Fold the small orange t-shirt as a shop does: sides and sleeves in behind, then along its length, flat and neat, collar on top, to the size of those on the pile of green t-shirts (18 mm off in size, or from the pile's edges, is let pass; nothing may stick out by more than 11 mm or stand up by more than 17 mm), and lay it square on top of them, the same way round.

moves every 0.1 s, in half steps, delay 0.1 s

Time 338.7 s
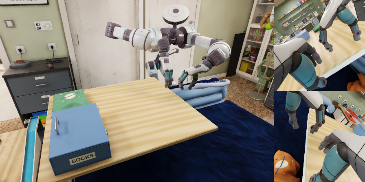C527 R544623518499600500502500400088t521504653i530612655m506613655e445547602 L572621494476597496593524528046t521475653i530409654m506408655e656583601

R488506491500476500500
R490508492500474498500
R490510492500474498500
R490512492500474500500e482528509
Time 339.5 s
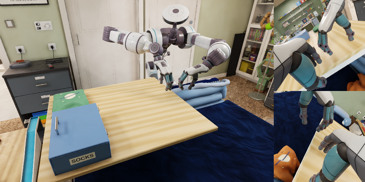C527 R540628515499600500534501406090t521503653i530613655m506613655e438555606 L572621494476597496593524528046t521475653i530409654m506408655e656583601

R500512500500496498500
hold
hold
hold
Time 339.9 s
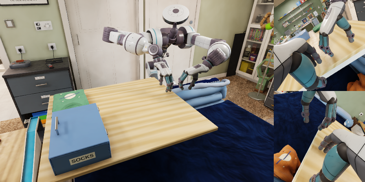C527 R540630515500600500537500407090t521503653i530613655m506613655e438556606 L572621494476597496593524528046t521475653i530409654m506408655e656583601

hold
R500502500
hold
R500504500
hold
R500504500
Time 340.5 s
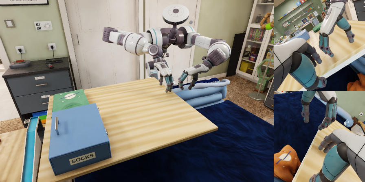C527 R540630515500600500537500407090t521503653i530613655m506613655e437556606 L572621494476597496593524528046t521475653i530409654m506408655e656583601

hold
R500502500
R500502500
hold
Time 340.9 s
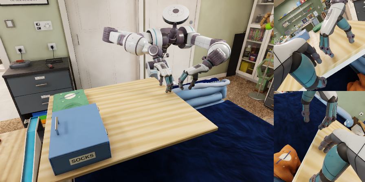C527 R540631515500600500537500407090t521503653i530613655m506613655e438556606 L572621494476597496593524528046t521475653i530409654m506408655e656583601

hold
R500500500
hold
Rt500502500i500498500m500498500 Lt500502500i500498500m500499500
R502496502500502500500t500506500i500495500m500495500 Lt500505500i500495500m500495500
R502490504498504500500t500509500i500491500m500492500 L502500502
R506482508498508500500t500511500i500490500m500490500 L502500506
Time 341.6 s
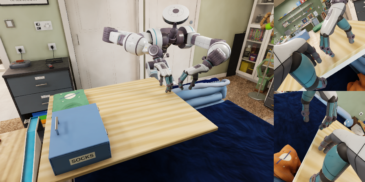C527 R540630515500600500536500407083t521506653i530609655m506610655e438556606 L572621494476597496593524528052t521478653i530405655m506406655e656583601

R507474514498512498500t500511500i500489500m500489500 L504500510
R511468519496516498500t500502500i500498500m500499500 L503502512
R513466521494518498500t501510499i500493499m500497499 L505502512502500500500
R517472523496520498500t500499500i500498500m500497500 L505502514
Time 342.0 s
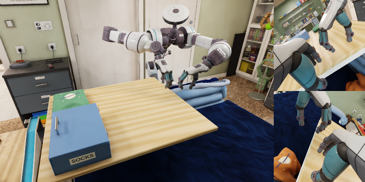C527 R542625518501600497527497404064t521516653i530600655m506601655e437555607 L572622496476597496593524528056t521480653i530404654m506404655e659583602

R519482523496522496500t500503500i500497500m500495500 L507502514
R521492523494524498500t500506500i500496500 L507504514
R523498525494524500500t501516498i500489499m500496499 L505504514502502502500
R523500525494526500500t500500501i499500500m500499500 L505502516
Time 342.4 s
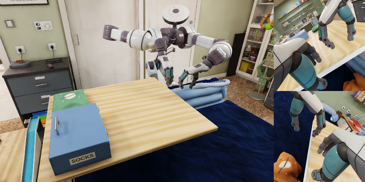C527 R546621523503600493510493401052t522522653i530594654m506596655e439552607 L574622499476597497593524528056t521480653i530404654m506404655e663583603

R525502525494526500500t500494500i500504500m500501500 L505502516
R527502527494526500500 L505502514502500500500e518494507
R527500527494526500500t500496500m500501500 L507502514
R527500527494526500500 L507502514
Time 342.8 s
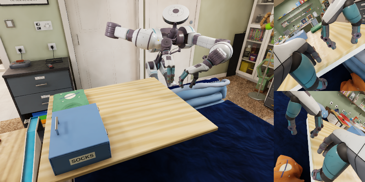C527 R551622528502599488491488401055t522520653i530595654m506596654e445547602 L575623503475597498593524528056t521480653i530404654m506404655e667584604

R529502527494526500500 L505502516
R531504527494526500500e556474464 L505502516502500500500
R533504528494526500500e560476463 L507502514
R533504530494526500500e566476463 L505502514502500502500
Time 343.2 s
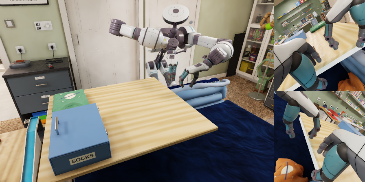C527 R557622534500598483472483406056t521519653i530596654m506596654e455541596 L576623506475597499593524528056t521480653i530404654m506404655e671584606

R535504530494528500500 L505502514
R535504530494528500500 L507502514
R537506530496526500500 L507502514502502500500
R537506528496524500500 L505502514
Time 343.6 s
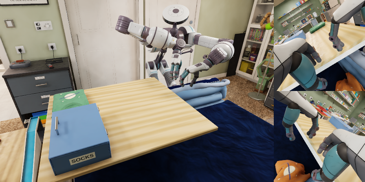C527 R564623540497597478453479414056t521519653i530596654m506596654e469536588 L578624509474597500593525528056t521480653i530404654m506404655e675584607

R535506526496524500500 L503502514
R531506523496522500500 L503502512
R527504519496518500500 L504502510
R517504513498512500500 L504500506
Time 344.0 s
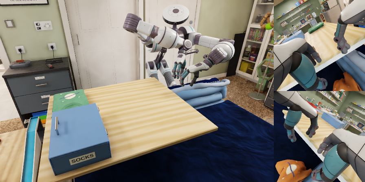C527 R571624545493597475440476424056t521519653i530596654m506596654e484533582 L578624512474597501593524528056t521480653i530404654m506404655e677585609

R510502508500506500500 L502500504502500500500
R504502504500502500500
hold
R500500500
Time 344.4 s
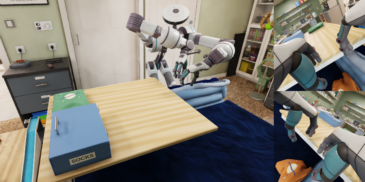C527 R573624547492596475436476427056t521519653i530596654m506596654e490532580 L579624513474597502593524528056t521480653i530404654m506404655e678585609

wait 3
B501501500
B503505499
B505511497
B509517495
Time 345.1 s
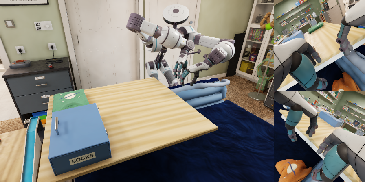C527 R573624547493596475436476427056t521519653i530596654m506596654e491532580 L579624513475597502593524528056t521480653i530404654m506404655e679585609

B512523494
B514528493
B516531492
B518534491
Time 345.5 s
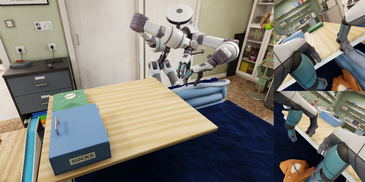C527 R580624545492596475435476428056t521519653i530596654m506596654e498532580 L586624511475597502593524526056t521480653i530404654m506404655e687585606

B518536490
B519537490
B519536490
B518535490
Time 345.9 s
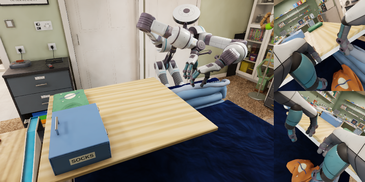C527 R592624542491596475433476430056t521519653i530596654m506596654e511532579 L597624508475597503594524524056t521480653i530404654m506404655e700585600

B517533491
B516530492
B513525493
B511521494
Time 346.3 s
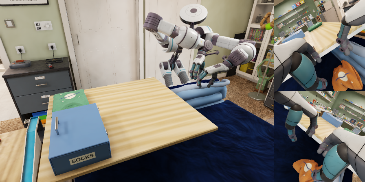C527 R603624539490596475431476431056t521519653i530596654m506596654e523532579 L607624505475597503595524521056t521480653i530404654m506404655e713585594

B508516496
B505510497
hold
hold
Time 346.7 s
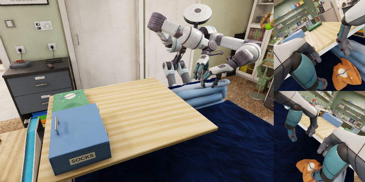C527 R609624538490596476430476432056t521519653i530596654m506596654e529532578 L612624503474597504595524520056t521480653i530404654m506404655e719585591

hold
R498508500 L498508500
R500518498 L500518500500500502500
R498532498498502502500 L496534500500500504500
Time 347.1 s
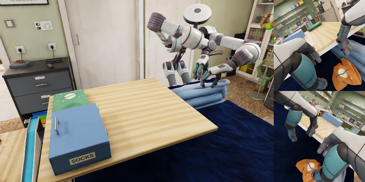C527 R608624538490596476430476433056t521519653i530596654m506596654e529533578 L611624504475597504595524520056t521480653i530404654m506404655e719585591

R494544498498502504500 L494544500500498504500
R492554498498502504500 L490554502500498504500e502534502
R492558498496502504500 L490558502498498506500e502538502
R490560498496502504500 L490562502498500506500e500542504
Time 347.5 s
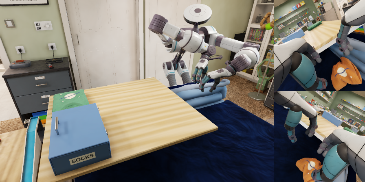C527 R607633537488596474430474434056t521519653i530596654m506596654e532536575 L610633504472596503594527521056t521480653i530404654m506404655e719591591

R490560498498502504500e505554476 L490562502498500506500e500544506
R490562498498504502500e495572474 L490562502498498506500e498548504
R490564496496504502500e503564478 L488562501500498506500e496546506
R490560496496502504500e513546481 L490564502500498506500e494546506
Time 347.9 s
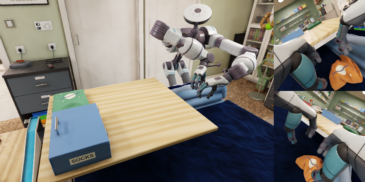C527 R605646537485595473429471436056t521519653i530596654m506596654e534547570 L607646504468595502593531521056t521480653i530404654m506404655e719601592

R492560498496502504500e507554482 L490562502498498506500e494546506
R492560498498502504500e499570484 L492562502498498506500e492548506
R490562498498502504500e503564486 L490562500498498506500e490548508
R490560498496502502500 L490562500e488546507
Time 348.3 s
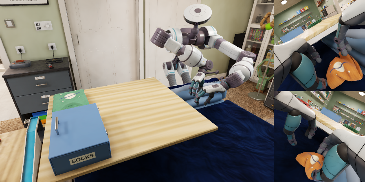C527 R603659536482594471429467438056t521519653i530596654m506596654e535559566 L605659504464593501591535521056t521480653i530404654m506404655e717610594

R490560500496502502500 L490560502498500504500e486546507
R492554498496502504500e506552490 L492556502498498506500e490544510
R494548498e498560494 L492550502500498506500e490536510
R494538500498502502500e498544496 L494538502
